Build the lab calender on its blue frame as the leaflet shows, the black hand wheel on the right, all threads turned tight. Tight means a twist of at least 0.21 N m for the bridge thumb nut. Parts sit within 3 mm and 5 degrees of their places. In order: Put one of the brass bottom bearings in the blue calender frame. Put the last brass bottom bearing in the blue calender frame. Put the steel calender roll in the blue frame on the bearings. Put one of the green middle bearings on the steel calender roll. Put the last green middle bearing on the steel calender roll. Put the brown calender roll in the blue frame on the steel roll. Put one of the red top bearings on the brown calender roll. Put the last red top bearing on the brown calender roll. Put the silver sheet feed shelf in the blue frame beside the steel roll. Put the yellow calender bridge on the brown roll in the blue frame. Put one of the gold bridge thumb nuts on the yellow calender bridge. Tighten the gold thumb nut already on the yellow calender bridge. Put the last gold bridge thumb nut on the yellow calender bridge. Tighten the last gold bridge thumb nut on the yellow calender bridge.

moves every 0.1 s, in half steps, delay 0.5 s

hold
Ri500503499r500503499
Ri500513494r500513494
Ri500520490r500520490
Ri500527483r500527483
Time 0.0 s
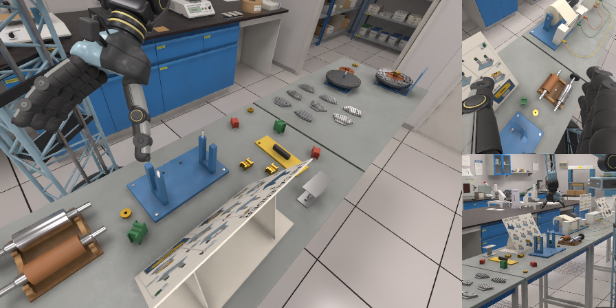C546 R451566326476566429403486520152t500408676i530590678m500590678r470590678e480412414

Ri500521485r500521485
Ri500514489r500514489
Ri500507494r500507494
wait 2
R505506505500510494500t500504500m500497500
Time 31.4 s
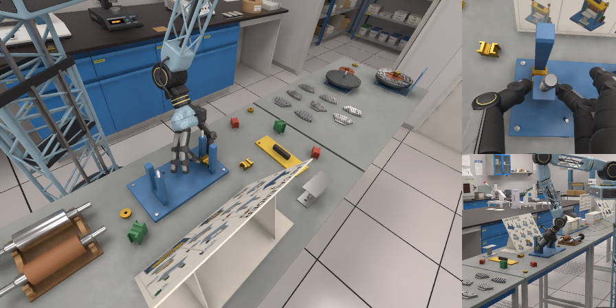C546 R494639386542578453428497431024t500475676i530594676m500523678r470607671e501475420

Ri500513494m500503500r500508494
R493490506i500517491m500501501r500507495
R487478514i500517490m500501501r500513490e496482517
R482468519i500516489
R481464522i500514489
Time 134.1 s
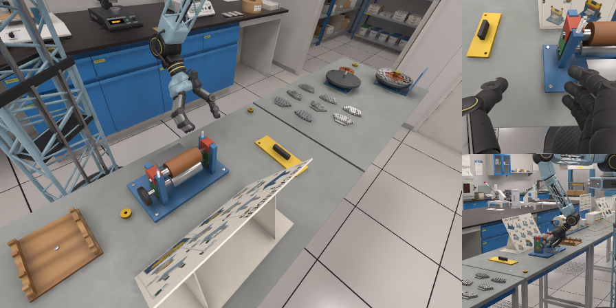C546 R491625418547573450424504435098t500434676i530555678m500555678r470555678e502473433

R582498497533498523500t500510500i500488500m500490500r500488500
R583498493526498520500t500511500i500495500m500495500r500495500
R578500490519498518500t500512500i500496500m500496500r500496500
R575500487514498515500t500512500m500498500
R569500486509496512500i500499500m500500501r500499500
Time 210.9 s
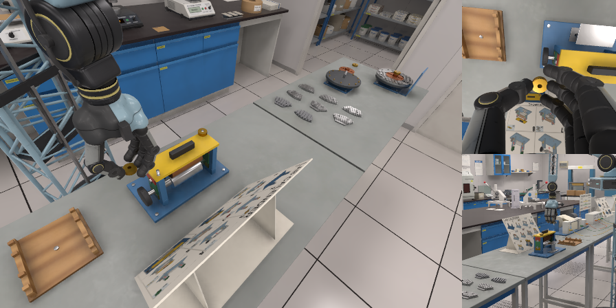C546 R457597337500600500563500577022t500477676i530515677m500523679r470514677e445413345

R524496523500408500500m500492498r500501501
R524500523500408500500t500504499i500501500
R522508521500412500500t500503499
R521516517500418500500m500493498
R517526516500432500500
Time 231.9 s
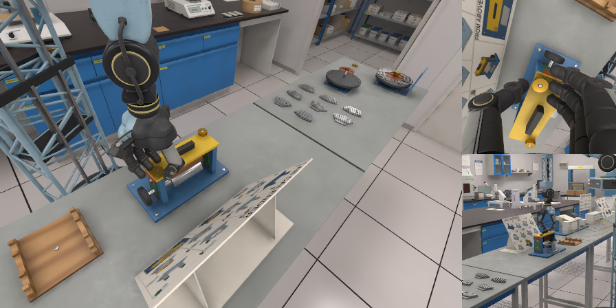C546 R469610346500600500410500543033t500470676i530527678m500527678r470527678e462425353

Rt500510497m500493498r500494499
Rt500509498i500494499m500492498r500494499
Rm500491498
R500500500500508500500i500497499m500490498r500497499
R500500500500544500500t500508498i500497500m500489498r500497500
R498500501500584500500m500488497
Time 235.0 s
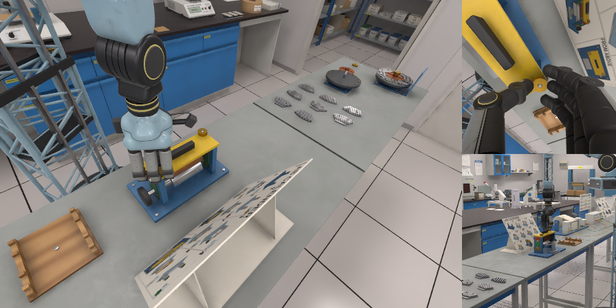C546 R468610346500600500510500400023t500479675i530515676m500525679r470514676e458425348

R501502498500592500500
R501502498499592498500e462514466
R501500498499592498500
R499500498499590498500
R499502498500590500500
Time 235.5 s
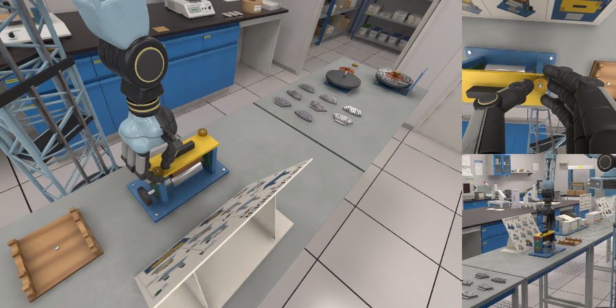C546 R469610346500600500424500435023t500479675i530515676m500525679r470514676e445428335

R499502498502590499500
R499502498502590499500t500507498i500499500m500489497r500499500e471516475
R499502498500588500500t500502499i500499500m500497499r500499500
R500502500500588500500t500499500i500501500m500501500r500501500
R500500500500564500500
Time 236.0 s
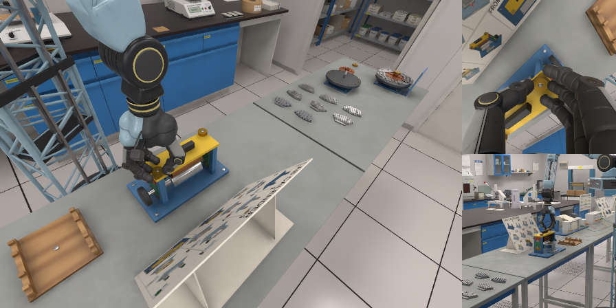C546 R469610346500600499401500511022t500480675i530515676m500525680r470513676e437430327

R498496501t500499500i500502500m500501500r500502500
R498494501500480500500t500499500i500502500r500502500e496494501
R501496502500440500500t500496500i500504500m500503500r500504500
R502498501500416500500t500494500i500509501m500504499r500510501
R502498501500410500500t500494500i500509501m500501499r500510501
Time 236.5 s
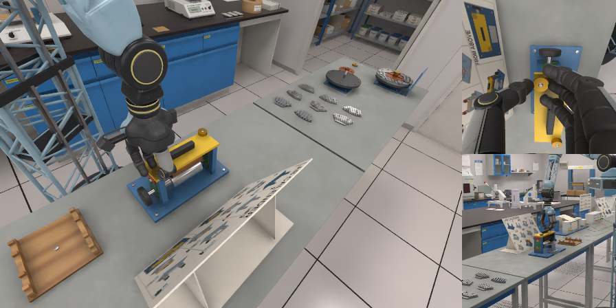C546 R469610345500600500438500578025t500479675i530514676m500526680r470513676e431433322

R501498502500410500500t500496501i500507501m500499499
R498500501500412500500m500498499r500504501
R501500502500410500500
R501500502500410500500r500502501
R501500502500410500500m500499500
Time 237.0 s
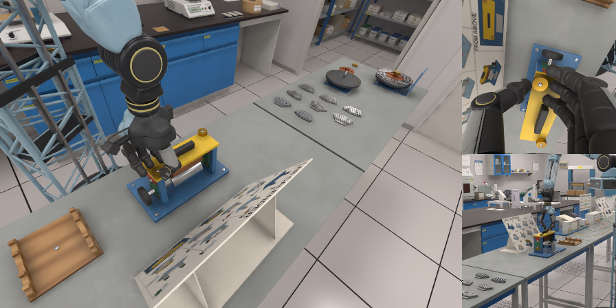C546 R469609346500600500414500550032t500474675i530521677m500529679r470521677e431432323

R500500500498412501500i500501500
R500498500498410501500
R499498502500408500500
R499500502500408500500e527490524
R498500501500408500500
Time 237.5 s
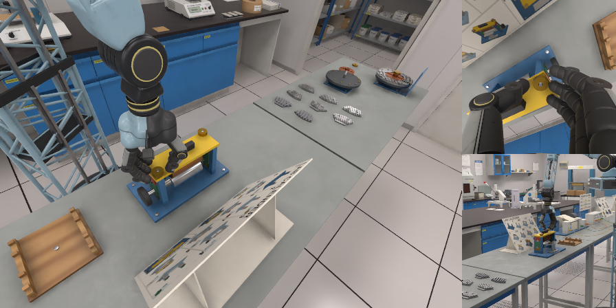C546 R469609346500600500404500473033t500471676i530526678m500528678r470526678e437429328

R498500501500408500500e536490534
R501500502500402500500e542490543
R499500502498398501500
R498500499498394501500
R498500499499390502500
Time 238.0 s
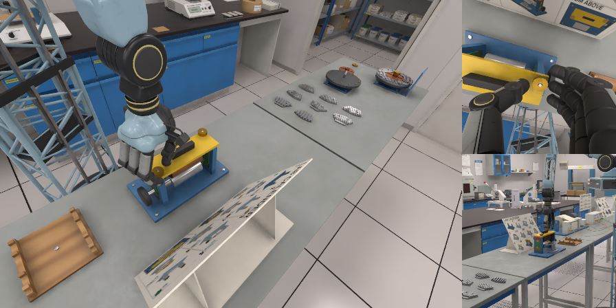C546 R469609346500600500453500412033t500471676i530527678m500527678r470527678e445427335

R498500501501388502500
R499500502500388500500
R498500499500390500500
R497500495498390501500
R502500499498390501500
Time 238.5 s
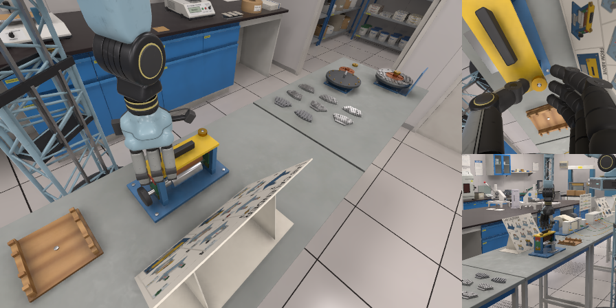C546 R468609346501600500540500408033t500471676i530527678m500527678r470527678e454424344

R501500502498390501500
R499500498500390500500
R499500496500390500500
R501500498500390500500
R502500501498390501500
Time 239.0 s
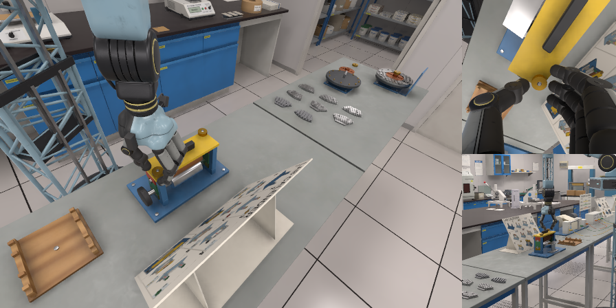C546 R468609346500600500599500485033t500471676i530527678m500527678r470527678e459424350

R500500500498390501500
R500500500500390500500
R502500499501388502500
R502498499500388500500
R502498501498390501500
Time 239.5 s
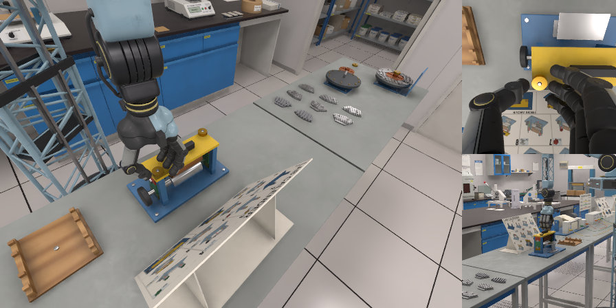C546 R468609345500600500567499574033t500471676i530527678m500527678r470527678e460424350

R500500500498390501500
R501500502500390500500
R500500500500392500500
R500502500500422500500
R500508500500464500500
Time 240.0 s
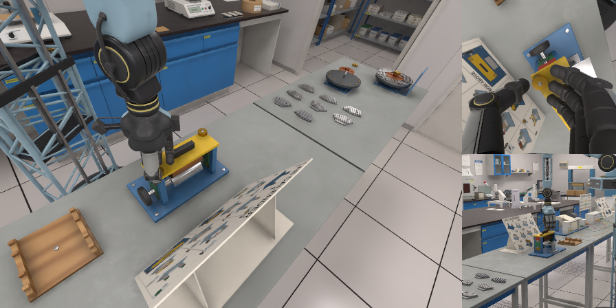C546 R469609345500600500474500596033t500471676i530527678m500527678r470527678e461424351

R500508500
R500504500
hold
hold
Rt500501500m500499500r500499500
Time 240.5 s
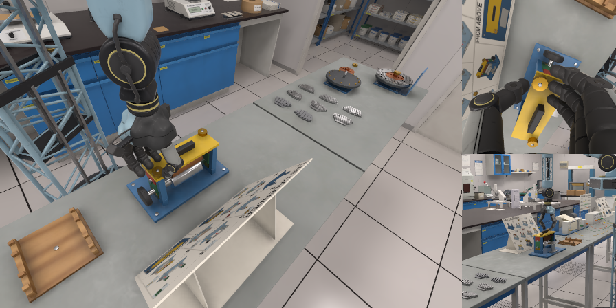C546 R469609346500600500410500544033t500471676i530527678m500527678r470527678e462424352

Rt500502500
Rt500506498i500498499m500497499r500497499
R500498500t500503500i500498500m500497500r500497500
Rt500505500i500495501m500495500r500495500
Ri500492501m500501500
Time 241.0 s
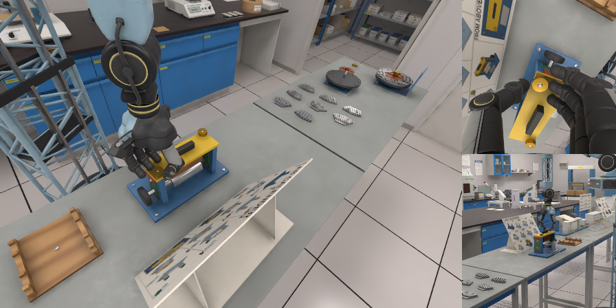C546 R469610346500600500410500544032t500471676i530527678m500527678r470527678e462425352

Rt500504500i500496500r500495500
Rt500504500i500495500r500495500
Rt500504498i500499499m500495499r500499499
Rt500508497i500497499m500492499r500498499
Rt500511495i500496498m500491498r500497498
R500500500498506501500t500510496
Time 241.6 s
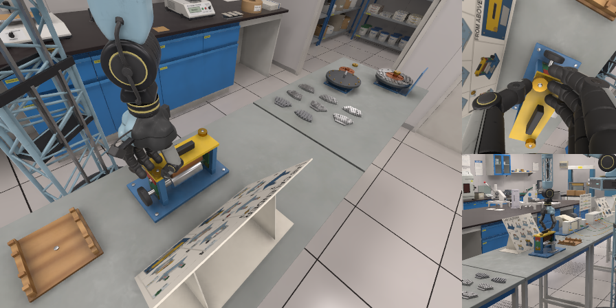C546 R469610346500600500410500544025t500477676i530522678m500525679r470522678e462425352

R500500500500544500500t500510496i500497499m500491498r500497499
R498500501500584500500
R498500499500608500500t500509497m500490497
R498500501500612500500i500499500
R499502502500612500500
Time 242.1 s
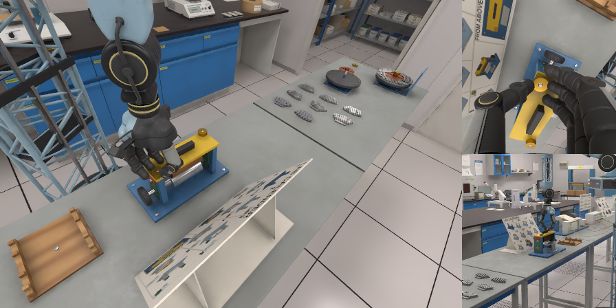C546 R469610346500600500410500544022t500480675i530516677m500525678r470517676e462425352

R498502501500612500500r500499500
R499502502502612499500
R499500502502612499500m500490497
R499500504500612500500
R501502504500612500500
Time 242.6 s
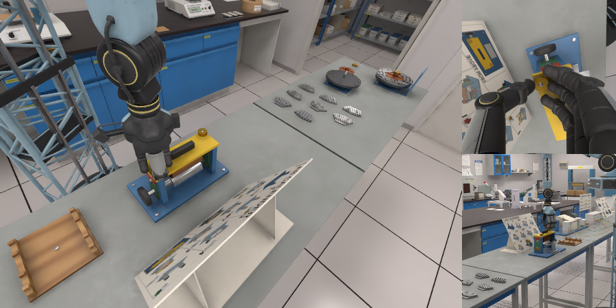C546 R469610345500600500468500595021t500481674i530514676m500525678r470515676e462425352

R501502504500612500500
R501502504501612498500
R503502503501610498500
R503500503501610498500m500490497
R505500503500612500500
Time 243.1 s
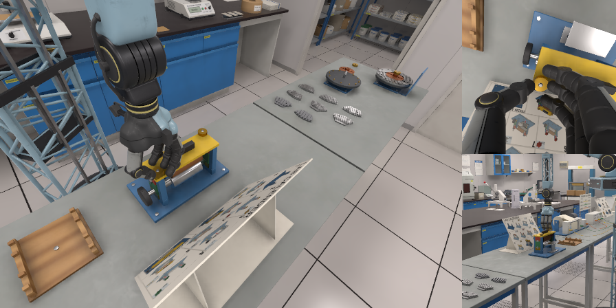C546 R468610345499600500563501578021t500481675i530514676m500525678r470514676e461425352

R505502503500612500500
R505502503500612500500t500507498i500501500m500492498r500501501
R506502500499612498500t500504499i500502501m500493498r500503501
R506502500499612498500e482502480
R506502500499610498500
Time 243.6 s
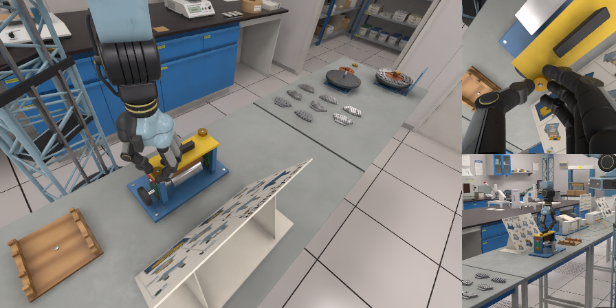C546 R467610346500600500599500489020t500481675i530514676m500524678r470514676e460425350

R504502499499620498500
R506502498501620498500
R503502497502610499500
R503502497500604500500e449512445
R503502497500600500500
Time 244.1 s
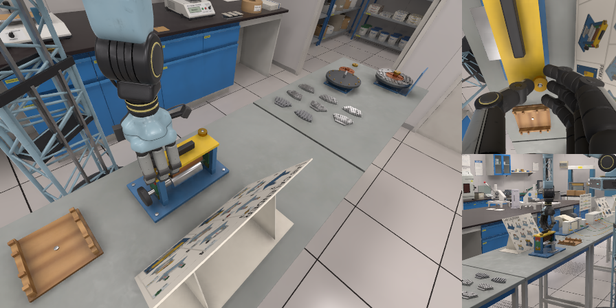C546 R468610346500600500549500413021t500480675i530515677m500524678r470516677e460425350

R501500496499596498500
R501502496499594498500
R503502497500592500500
R501502498500592500500t500503499i500502500m500495498r500501500e462516464
R501502498499592498500m500494498
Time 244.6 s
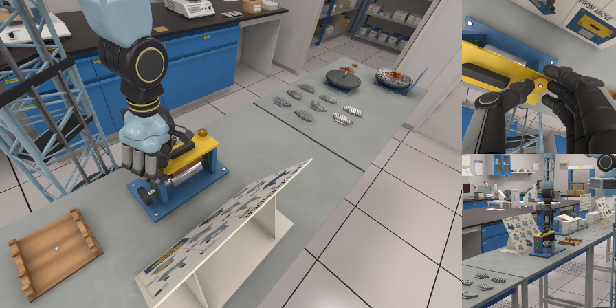C546 R468610347499600500452500412021t500480675i530516677m500525678r470517677e451426340

R501502498499590498500i500501500
R499502498500590500500
R499502498500590500500
R499502498500590500500t500502500m500495499
R499502498499588498500t500501500m500499500e469516475
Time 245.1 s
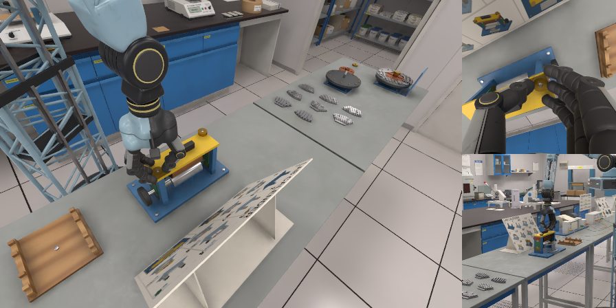C546 R469610346500600500403500477021t500480675i530516677m500524678r470517677e439430329

R499502498499588498500t500500499m500501500
R499500498500568500500t500500499i500501500r500501500
R499496496t500499500i500502500m500501500r500502500
R500494500500484500500
R501494502500444500500t500497500i500504500m500503500r500504500
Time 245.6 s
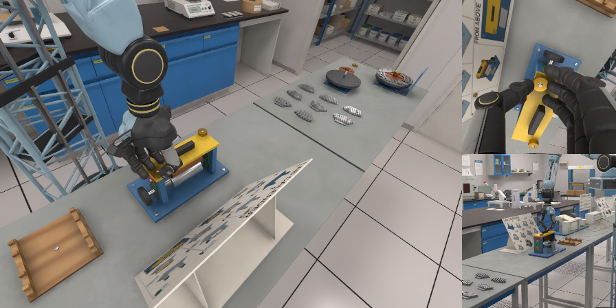C546 R469610346500600500416500554022t500479675i530517677m500524678r470518677e432433323

R501498502500420500500t500494500i500507500m500504499r500506500
R502498499500412500500i500507501m500503500r500506501e519488516
R502498499500410500500t500495501m500501500r500505501
R501498502500408500500i500503501m500499501
R501500502500408500500m500498500
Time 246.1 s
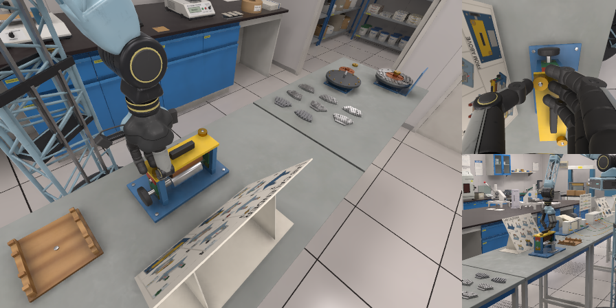C546 R468609346500600500434500575025t500478675i530519677m500526678r470519677e428434320

R501500502500410500500t500499500m500498500
R500500500498410501500
R499500502498408501500m500499500e524490521
R499500502500408500500
R498500501500410500500
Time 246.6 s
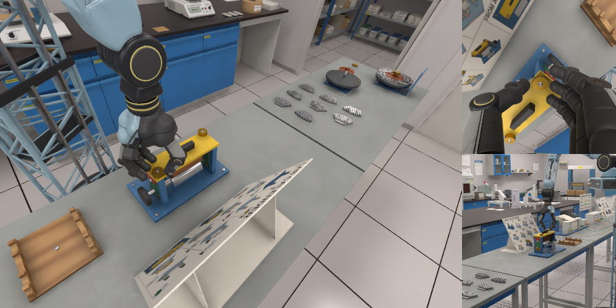C546 R469609346500600500400500506034t500472676i530526678m500529678r470526678e433431325

R500500500500410500500e530490527
R501500502500410500500
R498500501498408501500e535490532
R498498501498406501500e542488541
R499498502501404502500e550490549
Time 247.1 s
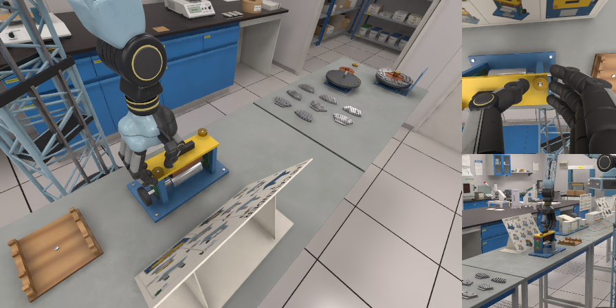C546 R469609346500600500427500432033t500471676i530527678m500527678r470526678e440428330

R501500502501398502500e554490556
R500500500500390500500e551494553
R498500501498388501500
R496500499498392501500
R498502499500392500500
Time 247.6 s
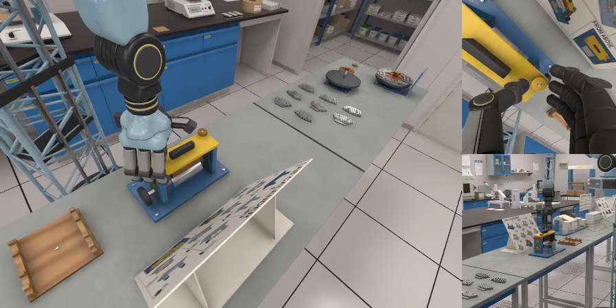C546 R468609346501600500500500400033t500471676i530527678m500527678r470526678e448425339

R499500498500392500500
R500500500498392501500
R499500498498392501500
R499500498499392502500
R499500498501392502500
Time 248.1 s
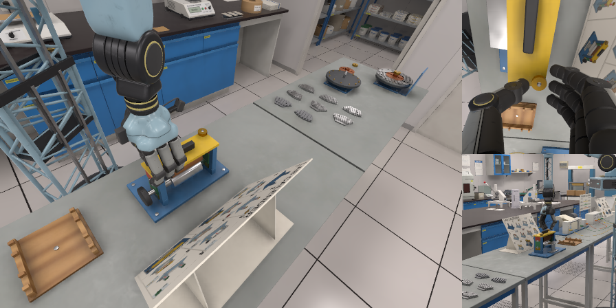C546 R468609346500600500582500442033t500471676i530527678m500527678r470526678e458424348

R502500501500392500500
R500500500500394500500
R499500498500392500500
R502500499500394500500
R502508499500428500500
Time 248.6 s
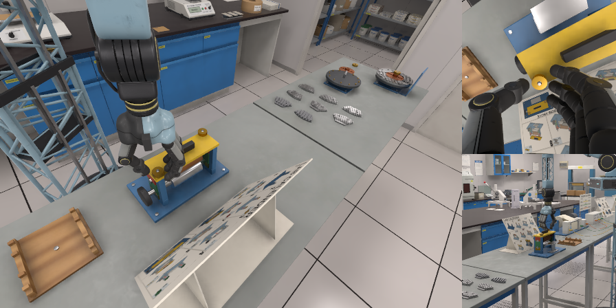C546 R468609345500600500594500535033t500471676i530527678m500527678r470526678e460424351

R500516500498470501500
R500516500
R501506502500500500500
hold
hold
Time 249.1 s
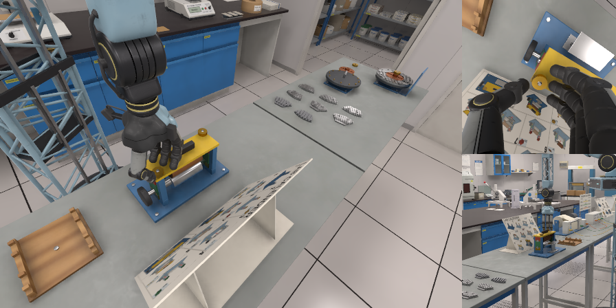C546 R468609345500600500526500597033t500471676i530527678m500527678r470526678e460424351

R509500494t500501500i500499500m500499500
R518498489t500503499i500498500m500498500r500499500
R516496490t500511497i500494499m500494499r500495499
Rt500520493i500490497m500490497r500490497
Rt500523491i500488496m500487496r500488496
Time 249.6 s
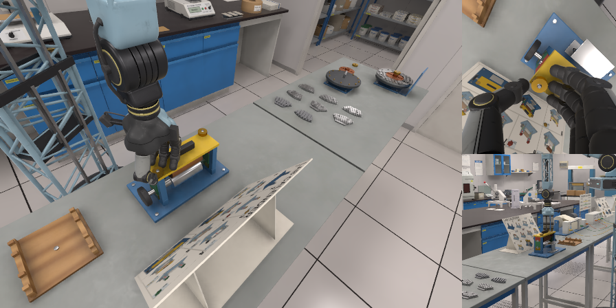C546 R468611345500600500520500598033t500471676i530527678m500527678r470526678e462426351

hold
Rt500513495i500490497m500485495r500492498
R498500501499500498500i500488497m500483495
Rt500509497r500496500
R498502499500500500500t500510497r500497501
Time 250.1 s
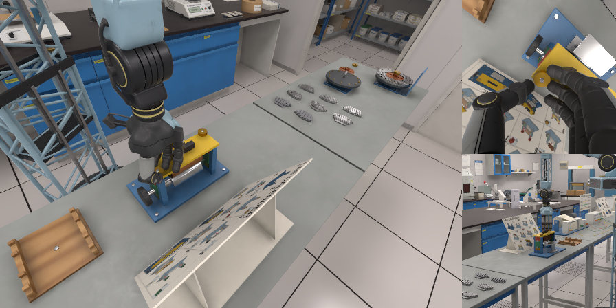C546 R471611344499600500520500598017t500484672i530520676m500524678r470520676e462426351

Rt500511496r500497500
Ri500488496m500484495
R498504499500502500500t500511495i500487496m500483495r500497499
R495508497500516500500
R495510497500530500500
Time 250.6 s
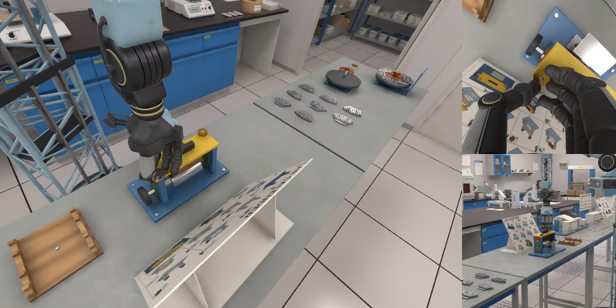C546 R471610344501600500520500598008t500491670i530518677m500522678r470510674e462426351

R495510495502536499500
R493510496502538501500
R493510496501540502500
R493510498500540500500
R493510498500540500500
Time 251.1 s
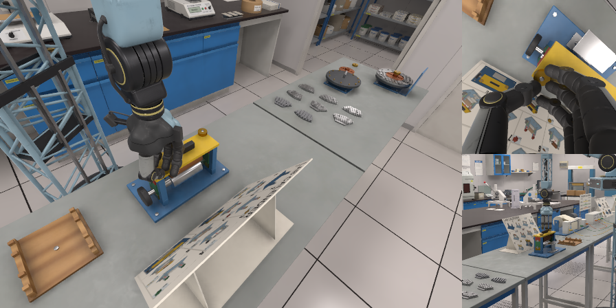C546 R471610344500600499527501596006t500492670i530518677m500521678r470506673e462426352

R491510498502540499500
R491510498502542499500
R491510498500542500500
R492510500500540500500t500511495i500486495
R492510500501540502500
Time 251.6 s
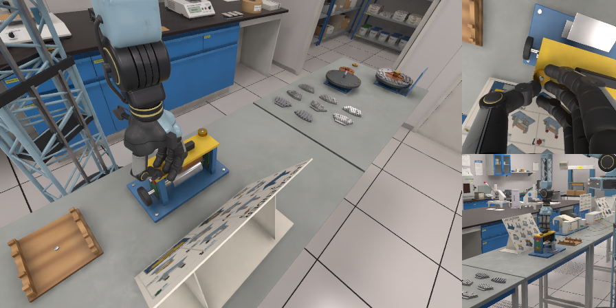C546 R470610343500600499557501582004t500492670i530517677m500520678r470506673e462426351

R490510501502542501500
R490510501502542499500m500488496
R490510503500542500500
R490510503500540500500
R491512504501532502500
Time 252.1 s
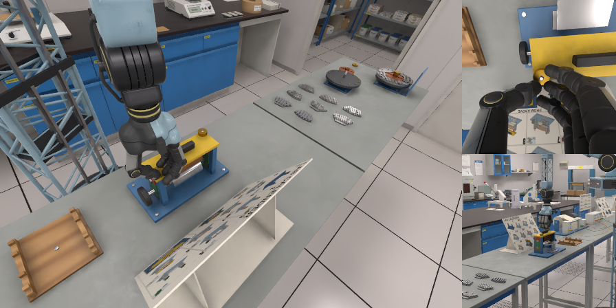C546 R470610342500600499582500558003t500492670i530517677m500518678r470506673e461426350

R493512504502524501500
R493512504502518499500i500487496m500488496
R493512504502516499500
R493512504501518502500
R493512506501518502500
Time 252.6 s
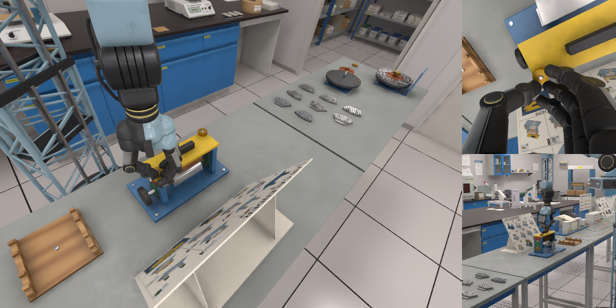C546 R469610342500600499596500528001t500492670i530517677m500517677r470506673e460426350

R493512506501518502500
R500500500500500500500
hold
hold
hold
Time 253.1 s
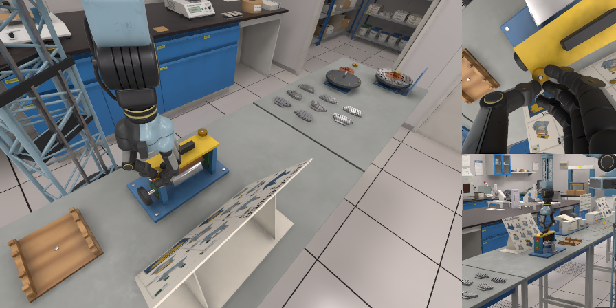C546 R468610342500600499599500516001t500492670i530517677m500516677r470506673e460426349

hold
R500500500500500500500i500489496m500492496
hold
hold
hold
Rt500513493m500494498
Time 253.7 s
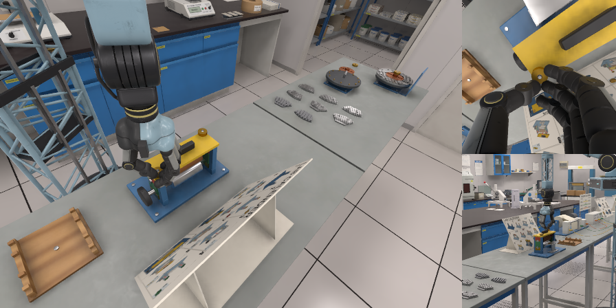C546 R469610342500600499599500516000t500491671i530516677m500514677r470506673e460425350

Rt500507496i500494498m500497499
R498500499500502500500t500501500i500499500m500499500
Rt500499500i500501500m500501500r500501500
hold
R498502499501502502500t500498500i500501500m500501500r500502500
Rt500498500m500501500r500502500
Rt500494501i500504500m500504500r500505501
Rt500485503i500509500m500511501r500513503
Rt500485503i500511500m500514501r500515504
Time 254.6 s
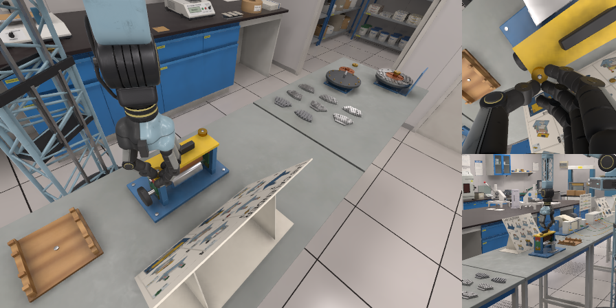C546 R469609342500600499599500516000t500491672i530518678m500514676r470506673e460425350

Rt500488503i500509500m500509501r500513503
Rt500493502i500502500m500503501r500508502
Rt500496501i500498500r500505501
Rt500497501
Rm500499500
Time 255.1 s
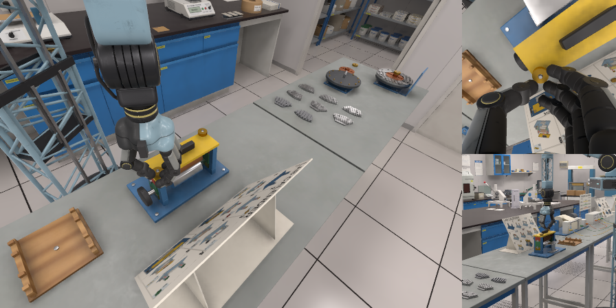C546 R468610341500600499599500515011t500484672i530523678m500519677r470512674e460425350

hold
hold
R500486500
R498472501
R497464505
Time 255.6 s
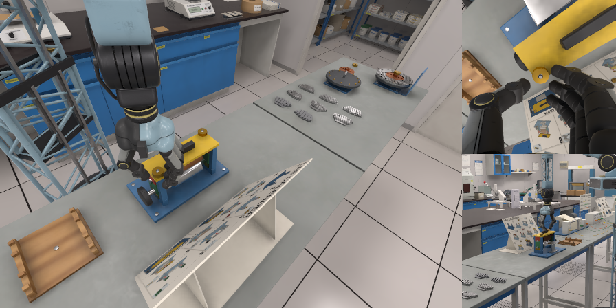C546 R468610341500600499599501515032t500472676i530527678m500527678r470526678e461425350

R492462510t500498500i500501500m500502500r500502500
R487456514t500494500i500505500m500505500r500506500
R480452518t500491500i500508500m500508500r500509500
R474448525t500489500i500511500m500510500r500511500
R469448533t500488500i500511500m500511500r500511500
R464446538t500489500i500511500m500511500r500511500
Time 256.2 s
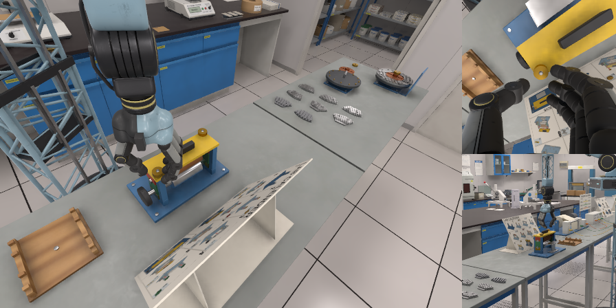C546 R468604342500600499599500515033t500471676i530527678m500527678r470526678e459421353

R459448542
R459454540
R464460536
R471468530
R477474524t500499500
